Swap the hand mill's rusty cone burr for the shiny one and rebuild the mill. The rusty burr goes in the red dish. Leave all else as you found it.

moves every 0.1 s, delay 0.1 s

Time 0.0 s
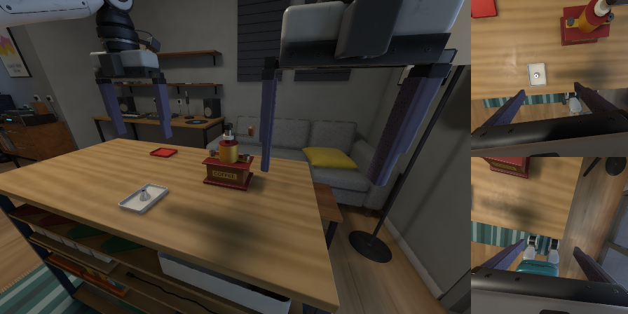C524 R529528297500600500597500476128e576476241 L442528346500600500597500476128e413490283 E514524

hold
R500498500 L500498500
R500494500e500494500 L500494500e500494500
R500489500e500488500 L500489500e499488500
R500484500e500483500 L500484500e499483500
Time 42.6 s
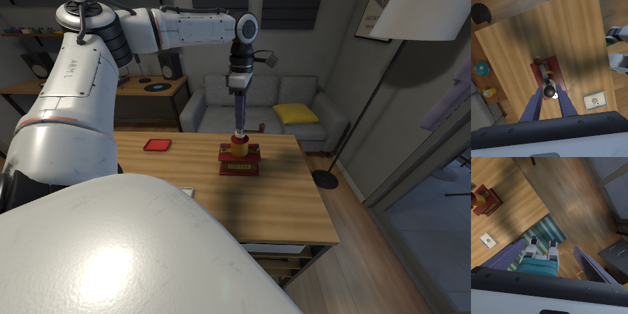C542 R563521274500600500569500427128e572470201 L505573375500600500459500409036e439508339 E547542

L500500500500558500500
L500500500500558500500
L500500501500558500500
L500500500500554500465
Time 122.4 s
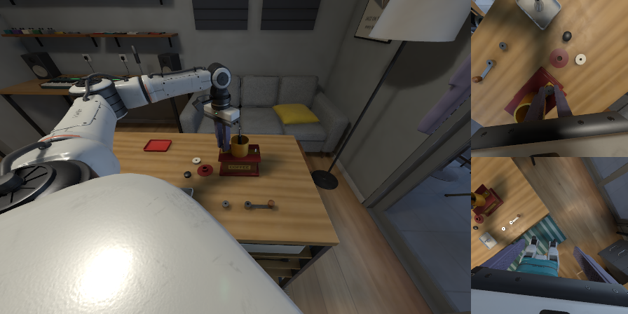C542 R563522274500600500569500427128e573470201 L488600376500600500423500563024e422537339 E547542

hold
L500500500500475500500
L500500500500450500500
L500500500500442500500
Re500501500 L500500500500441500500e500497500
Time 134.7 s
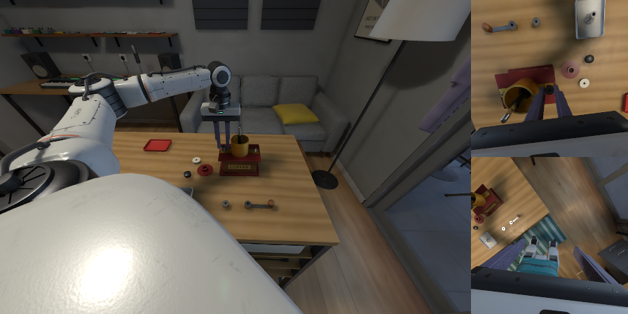C542 R563521274500600500569500427128e573470201 L488599376500600500403500476023e422537339 E547542

L500500500500440500500
L500500500500440500500
L500500500500441500500
L500500500500441500500
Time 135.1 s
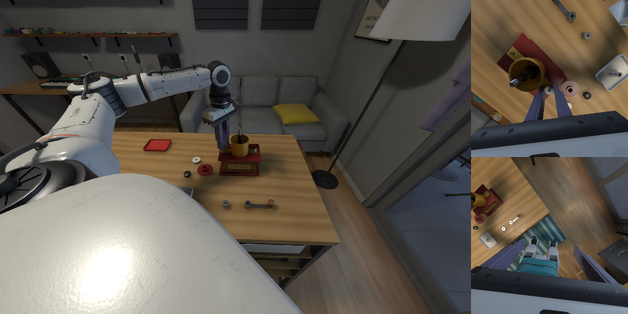C542 R563521274500600500569500427128e573470201 L488599376500600500458500409023e422536339 E547542

L501500500500441500500
L501500500500441500500e502498500
L501500500500441500500
L501500500500441500500
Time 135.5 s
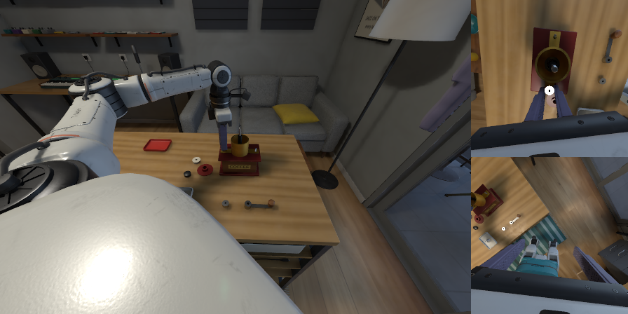C542 R563521274500600500569500427128e573470201 L488599376500600500544500410023e422536339 E547542

L500500500500441500500
L500500500500441500500
L500500500500440500500e500497499
L501500500500440500500
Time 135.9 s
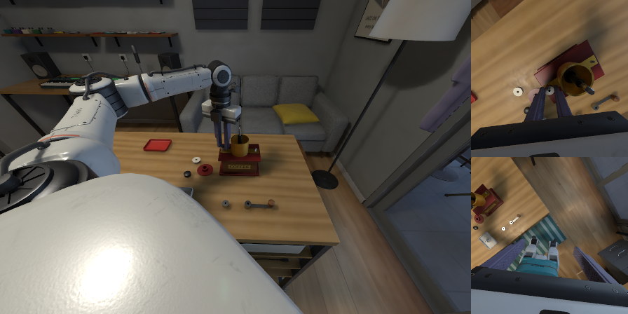C542 R563521274500600500569500428128e573470201 L488599375499600500598500479023e423536339 E547542

L501500500500441500500
L500500500500441500500
L500500500500441500500
L500500500500441500500
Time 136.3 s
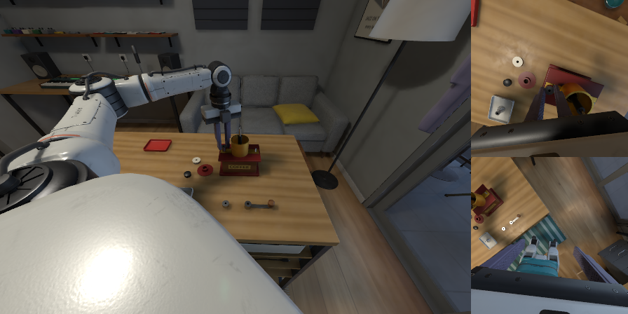C542 R563521274500600500569500427128e573470201 L488599375500600499578500563023e422536339 E547542

L500500500500441500500e500498499
Re496499499 L500500500500445500510
L500500500500465500507
hold
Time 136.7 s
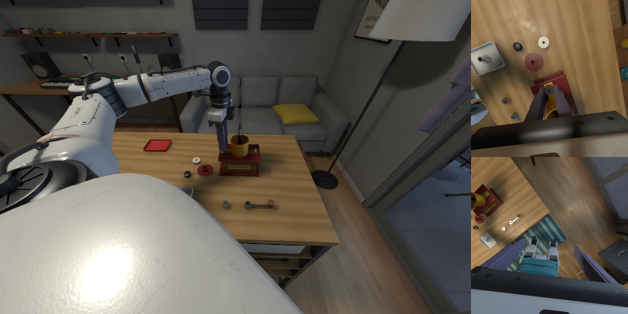C542 R563521274500600500569500427128e572470201 L488599376500600500507500600024e422536339 E547542

hold
L500500500500504500500
L500500500500525500500
L500501500500547500500
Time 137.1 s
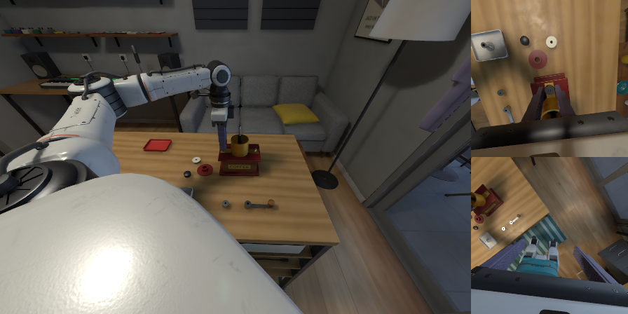C542 R563521274500600500569500427128e572469201 L488598376500600500509500600030e422536339 E547542

L500501500500557500500e501497499
L500500500500559500500
L500499500500559500500
L500500500500559500500
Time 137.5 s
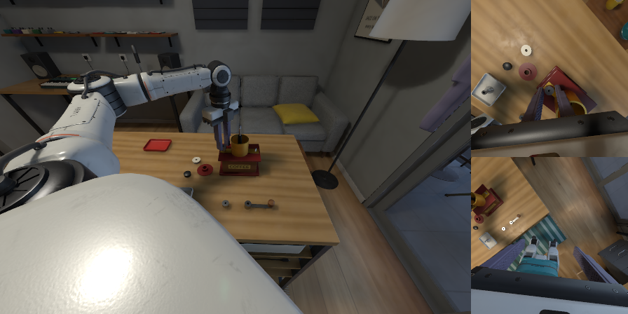C542 R563521274500600500569500427128e572469201 L488599376500600499581500559030e422535339 E547542

L500501500500559500500
L500500500500559500500
L500500500500559500500e500498499
L500500500500558500500
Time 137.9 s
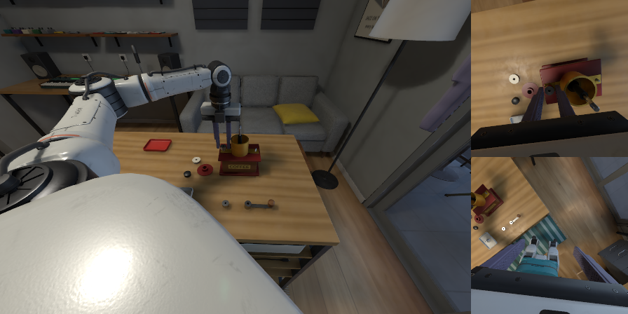C542 R563521274500600500569500427128e572469201 L488599376500600500596500474030e422536339 E547542

L500500500500558500500
L500500500500559500500
L500500500500559500500
L500500500500559500500
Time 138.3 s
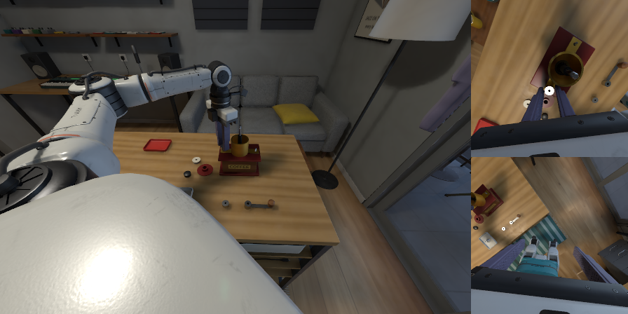C542 R563521274500600500569500427128e572469201 L488599376500600500541500409030e423536339 E547542

L500500500500559500500e500498499
L500500500500559500500
L500500500500559500500
L500500500500559500500
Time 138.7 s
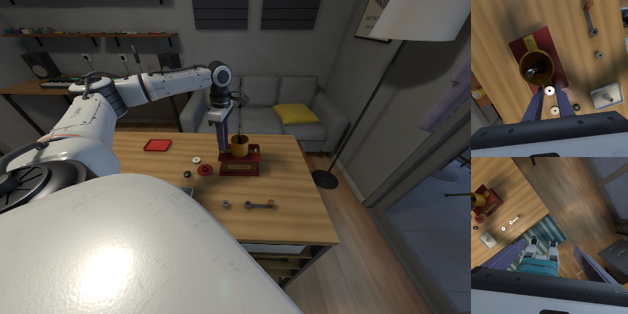C542 R563521274500600500569500427128e572470201 L488599375500600500454500411030e423536339 E547542

L500500500500559500500
L500500500500559499500e499498499
L500500500500559499500
L500500501500558500500
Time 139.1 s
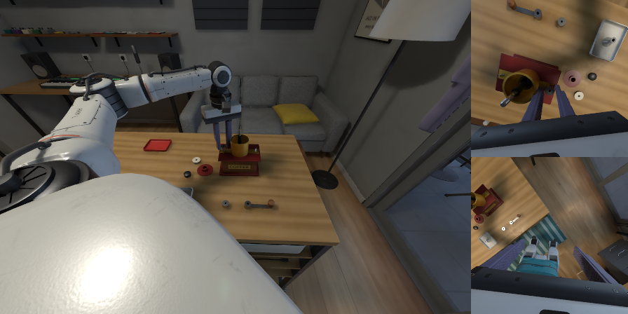C542 R563522274500600500569500428128e572469201 L488599375500600500402500480030e422536339 E547542

L500500501500558500500
L500500500500555500470
L500500499500535500500
hold
